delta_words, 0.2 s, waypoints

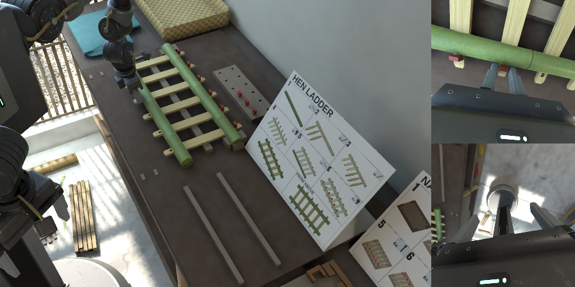R -295 669 388, 0 100 0, -48 0 -88, 110. L -267 1043 1170, 16 98 8, 47 0 -88, 26. Base. Camera 1092, 0 74 67, 100 0 0

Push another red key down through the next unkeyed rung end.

R right 0 L up 18 near 1
